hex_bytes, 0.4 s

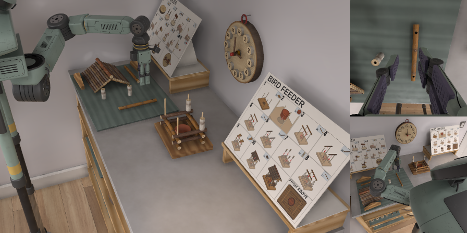R -138 850 1517, 0 100 0, 44 -1 -90, 35. Base. Camera 982, 0 57 82, 100 -1 0

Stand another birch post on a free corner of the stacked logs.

6A94CE9A780480488CB5A800800800
